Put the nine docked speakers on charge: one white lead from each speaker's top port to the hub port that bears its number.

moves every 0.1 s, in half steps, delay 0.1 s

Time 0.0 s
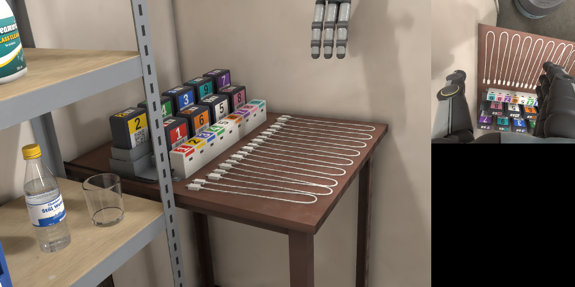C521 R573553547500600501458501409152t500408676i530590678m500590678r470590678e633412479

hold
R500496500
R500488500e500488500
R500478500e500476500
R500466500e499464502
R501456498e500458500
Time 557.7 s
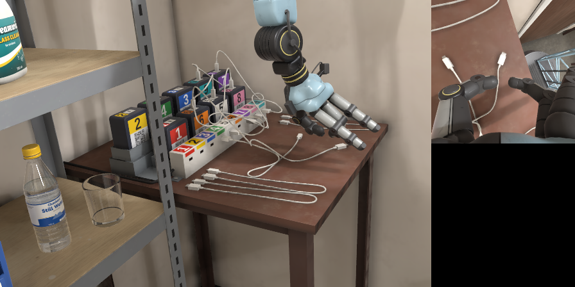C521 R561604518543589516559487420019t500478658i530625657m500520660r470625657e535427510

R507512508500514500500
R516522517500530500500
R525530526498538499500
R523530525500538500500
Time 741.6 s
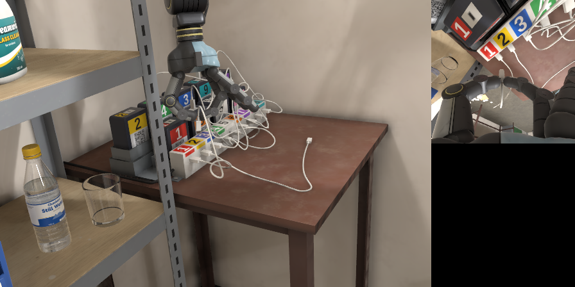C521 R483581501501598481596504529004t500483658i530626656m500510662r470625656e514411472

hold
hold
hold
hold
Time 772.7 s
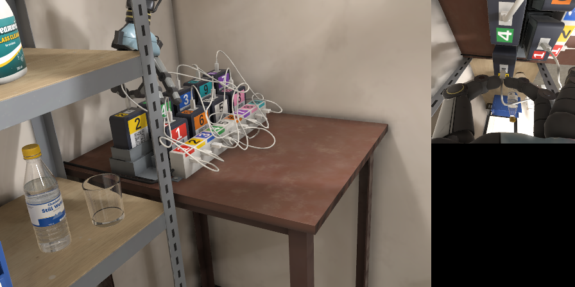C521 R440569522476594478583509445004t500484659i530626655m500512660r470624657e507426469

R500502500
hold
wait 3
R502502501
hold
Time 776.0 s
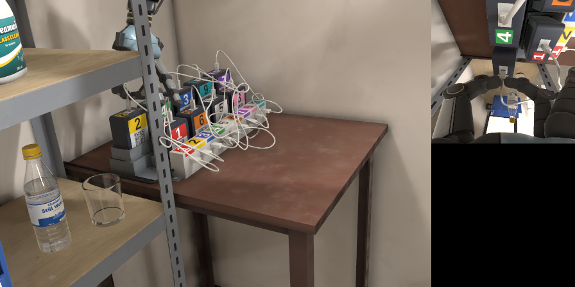C521 R440570522476594478583509445004t500484659i530626655m500512660r470624657e507427469

R501494503
R502492505
hold
hold
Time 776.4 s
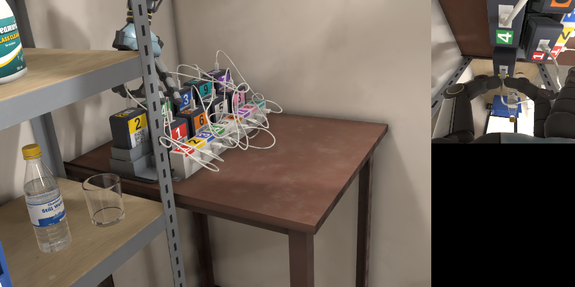C521 R440569523476594478583509445004t500484659i530626655m500511660r470624657e507427469

hold
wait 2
R501500498503500495500
R497500496506500492500
R495500493510498489500
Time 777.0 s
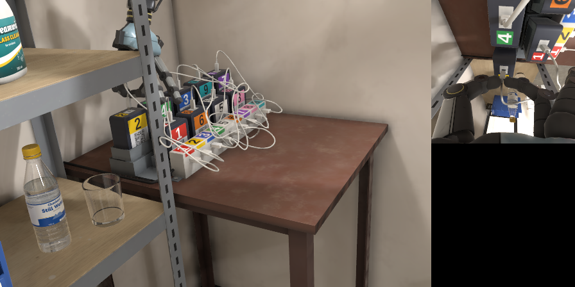C521 R440569523477595478583508445004t500484659i530626655m500511660r470624657e507427469

R496500494510498489500
R499500497
hold
hold
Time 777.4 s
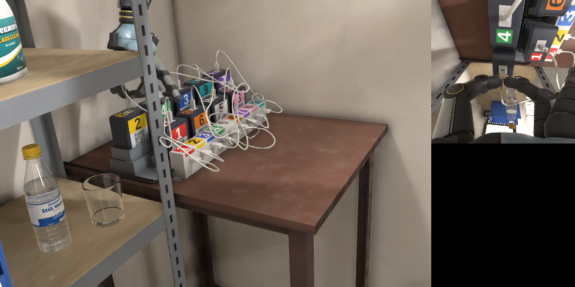C521 R440570522483597484584506447004t500484659i530626655m500511660r470624657e505428463

hold
R500500500
hold
hold
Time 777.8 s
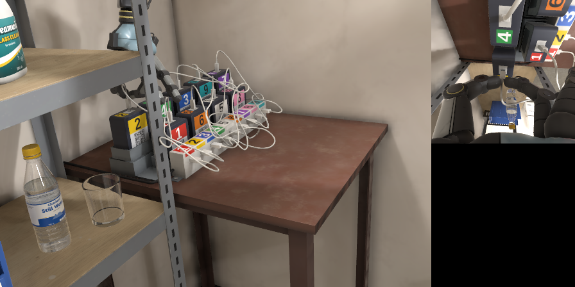C521 R440570522483597484584506447004t500484659i530626655m500511660r470624657e505428463

R500502500
hold
hold
R500500500
hold
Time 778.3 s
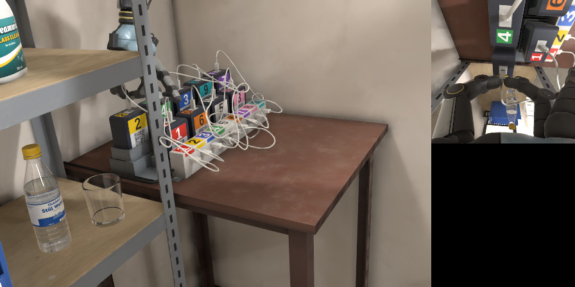C521 R439570522483597484584506447004t500484659i530626655m500511660r470624657e504429463

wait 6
R500502500
hold
R500504500
hold
R502504501
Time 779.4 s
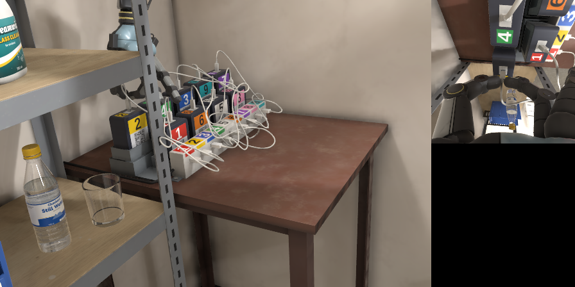C521 R439570522483597484584506447004t500484659i530626655m500511660r470624657e504429463

hold
hold
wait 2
R500504500
R500506500
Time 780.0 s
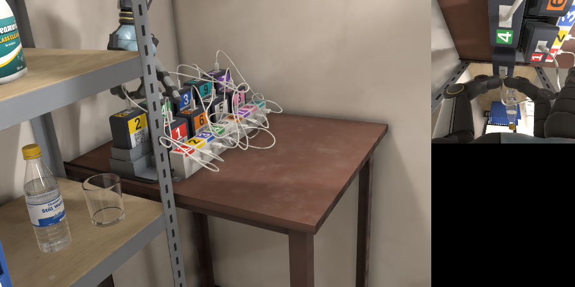C521 R439570522483597484584506447004t500484659i530626655m500512660r470624657e504429463

R501508498
R503508499
R502508501
R502508501
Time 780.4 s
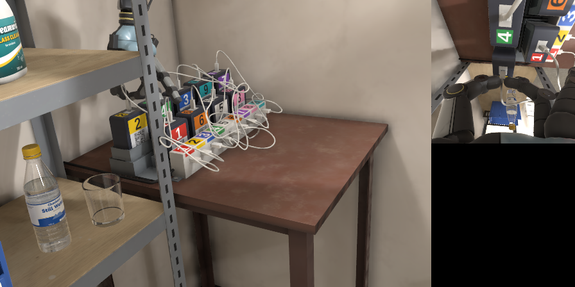C521 R439571522483597484584506447004t500484659i530626655m500511660r470624657e504429463

hold
hold
hold
hold
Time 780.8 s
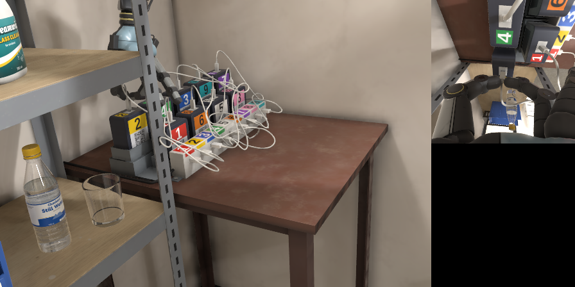C521 R440571522483597484584506447004t500484659i530626655m500512660r470624657e504429463

R501508498
R501512498
R501514498
R503516499
R503518499
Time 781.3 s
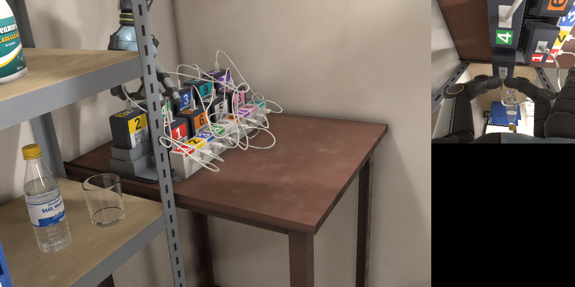C521 R440571522483597484584506447004t500484659i530626655m500512660r470624657e504429463

R503520499
R501520498
R502522496
Rr500499501
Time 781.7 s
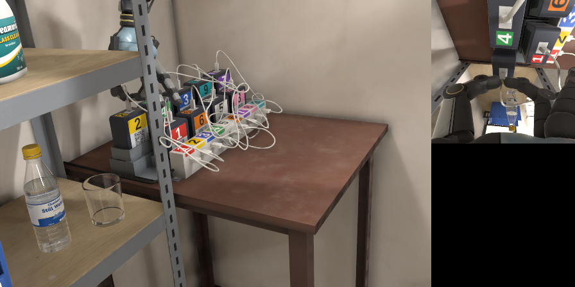C521 R440572522483597484584506447005t500484658i530626655m500511659r470624657e504430464

hold
hold
hold
Rt500511494r500501500
hold
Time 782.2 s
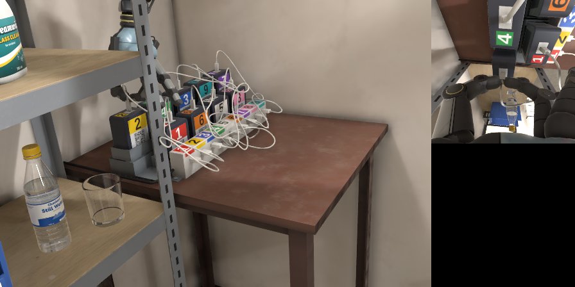C521 R440572522482597484584506447005t500483658i530626655m500511659r470623658e504430464

hold
R502520496
R502522496
R504520497
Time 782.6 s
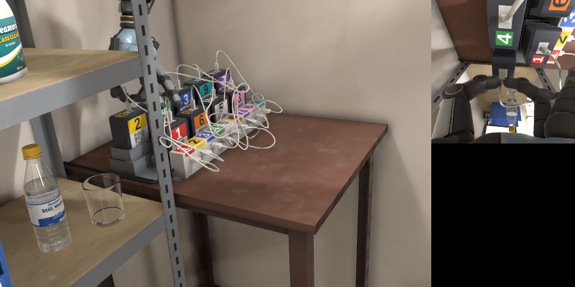C521 R440573522483597484584506447005t500483658i530626655m500511659r470624658e504430464

R504520497e494518495
Re494518495
hold
R501520498
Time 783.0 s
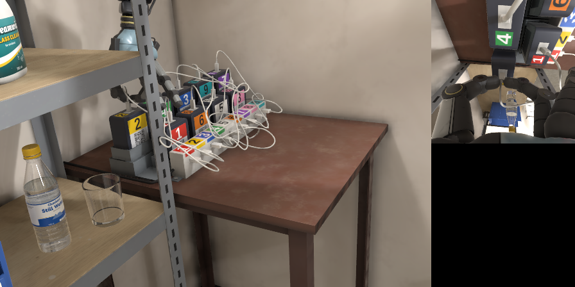C521 R440573522482597484584507447005t500482658i530626655m500511659r470624658e504431463

hold
hold
R501510498
R501500498
R501500498
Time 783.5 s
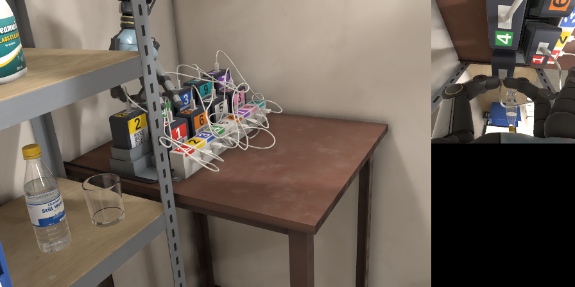C521 R440573522483597484584506447005t500483658i530626655m500511659r470624658e504431463

hold
hold
Rt500500499i500499501m500507500r500501499
Rt500496499m500512500
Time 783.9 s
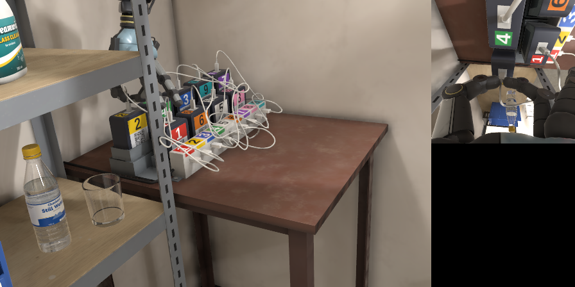C521 R440572522483597484584506447004t500482658i530626655m500510660r470624658e504431463

Rt500494500m500514500
Rt500493500i500499501m500509501
Rt500497500m500502500
Rm500498500
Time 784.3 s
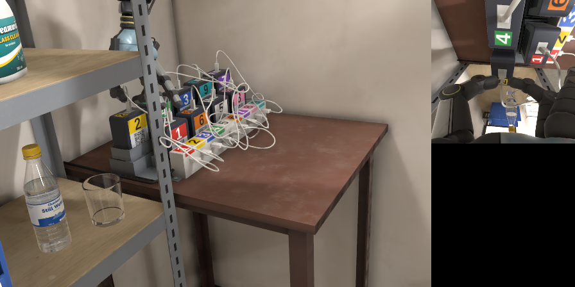C521 R440573522483597484584506447021t500478658i530625656m500522660r470625657e504431463

R500496500t500501500
R500494500
R502488501
R503482504
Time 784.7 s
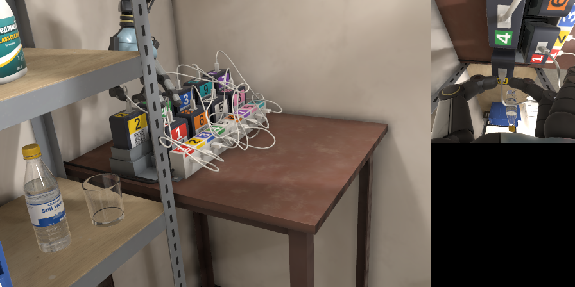C521 R440572522483597484584506447019t500478657i530625657m500520660r470625657e504430462

R504470506
R504456509
R510434512
R518412513
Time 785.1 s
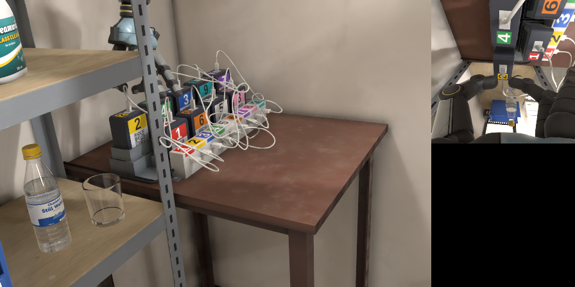C521 R441563523483597484584506446019t500478658i530625657m500520660r470625657e506423462

R519420512
R511454505
hold
hold
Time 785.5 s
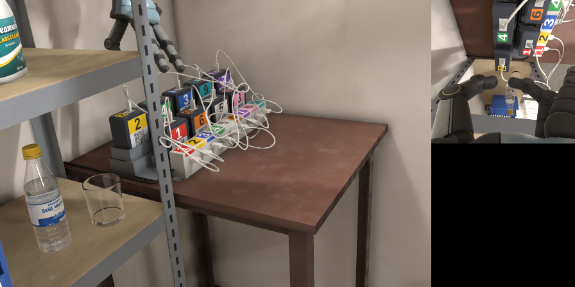C521 R444552525483597484584506446019t500478658i530625657m500520660r470625657e508415461

hold
hold
R539480493t500498500m500502500
R578464487501500498500t500494500m500506500
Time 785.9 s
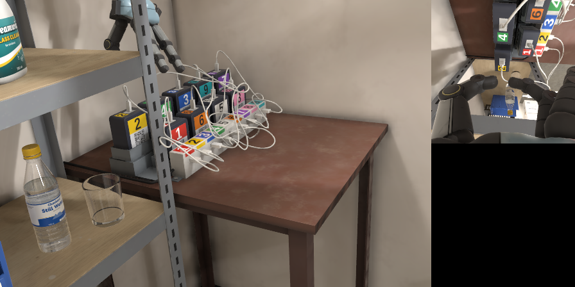C521 R444552525483597484584506447019t500478658i530625657m500520660r470625657e508415461

R605460483506500496500t500491500m500509500
R603476482511500492500t500489500m500511500e516438454
R589494482519500485500t500488503m500512503
R577502485527498478500t500487509m500512509
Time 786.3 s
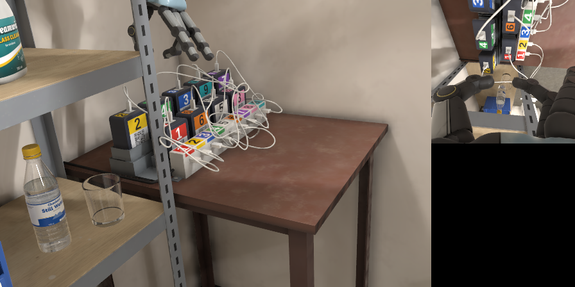C521 R465546521487599491584506447041t500467658i530625657m500531660r470625657e513399453

R564500487529486478500t500487513m500510512
R553500493525476481500t500490514m500507512
R547502496520468483500m500506509
R545504495517466484500
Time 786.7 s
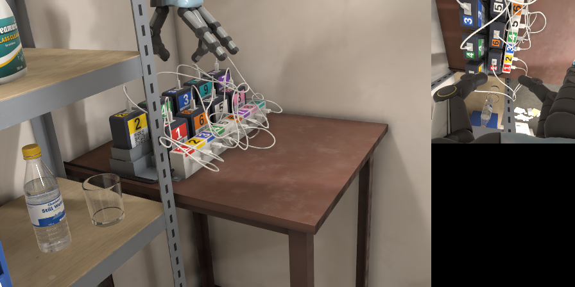C521 R477547520499600507592504460066t500454673i530625657m500543674r470625657e511397440

R543502495518464487500t500499502
R544502493518464487500
R546502494517464488500t500501499
R546502494516464490500t500501499
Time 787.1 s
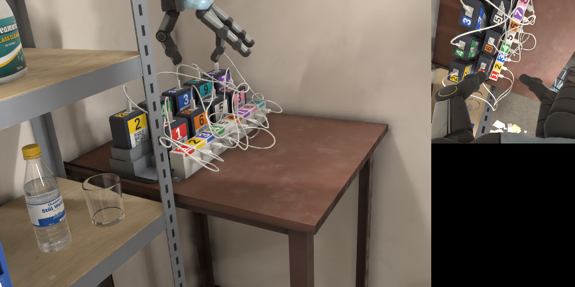C521 R486547519504598519599499485070t500452675i530625657m500546677r470625657e512395433

R546502494515464492500t500500499
R546502494514464494500
R547502495514464494500
R547504495513462496500
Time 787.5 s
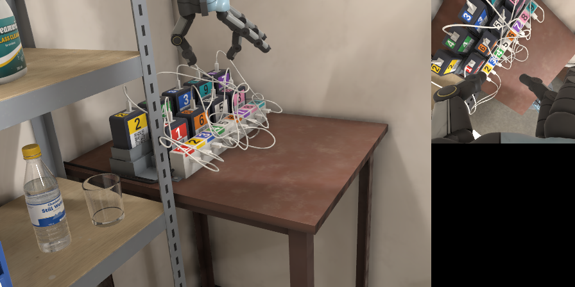C521 R495548518502595530599495510070t500452674i530625657m500545677r470625657e515388433

R549506495513462497500
R550508498511462501500
R547508499510464503500
R545508500508466502500e550468592
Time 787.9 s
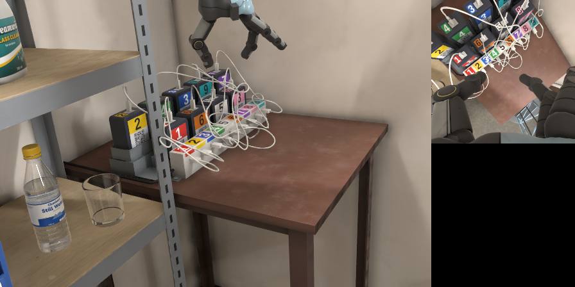C521 R504549517495593537594492533070t500452674i530625657m500545677r470625657e521382442

R545510500507466504500e545480585
R543512499505462507500e544490587
R547514501506462510500e545496589
R548514502505462512500e545502594
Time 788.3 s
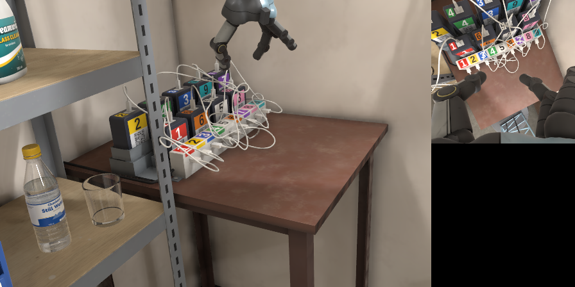C521 R513551518480590539581492558070t500452674i530625657m500545677r470625657e533377464

R548516502503462513500e550508601
R548516502503462513500e555514605
R549516504499462511500e562516605
R549514504494462508500e570512602
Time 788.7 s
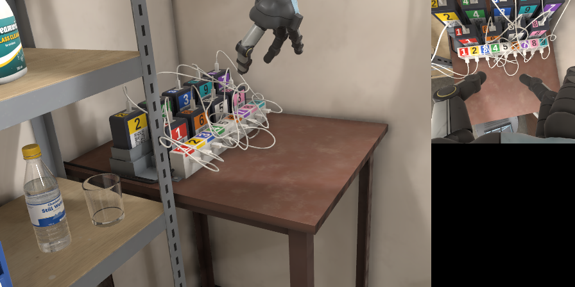C521 R522554518463587534563496578070t500452674i530625657m500545677r470625657e543380483

R550514503493472505500e571512591
R554516504496486503500e556514572
R541514503497496501500e534512544
R521508502e514506521
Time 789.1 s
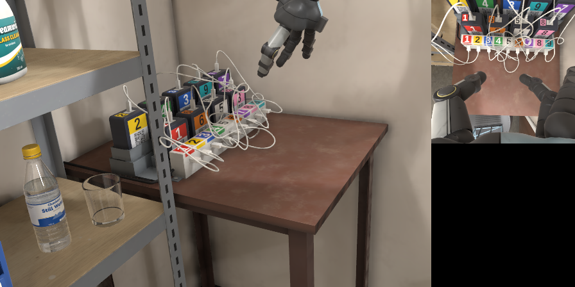C521 R531557518458587527552499585070t500452674i530625657m500545677r470625657e552381495

hold
hold
hold
hold
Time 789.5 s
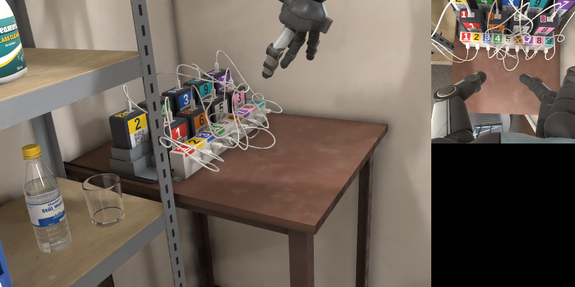C521 R532557518458587526552500585070t500452674i530625657m500545677r470625657e553382498

hold
hold
hold
hold
